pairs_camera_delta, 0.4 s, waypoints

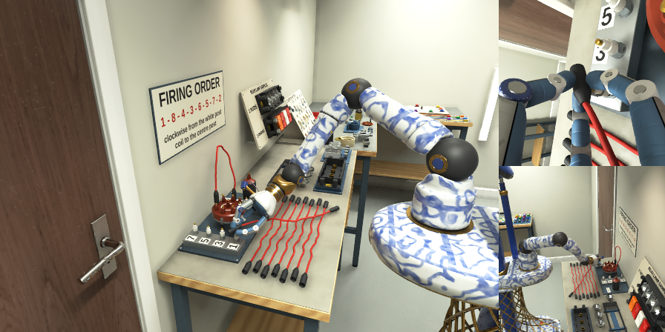R -38 190 999, -72 63 -28, 41 72 57, 11, tips 0 -15 146, 12 6 146, -11 5 147. Base. Camera 623, -3 -93 -37

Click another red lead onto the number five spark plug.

position x=+2 y=-33 z=-15 rotation rx=+4.1 ry=+0.1 rz=-2.4 grip=+2 thumb thumb_x=+0 thumb_y=+21 thumb_z=-12 index index_x=-26 index_y=-15 index_z=-20 middle middle_x=+29 middle_y=-15 middle_z=-22 | base forward=+0 left=+0 turn_left=+0.0
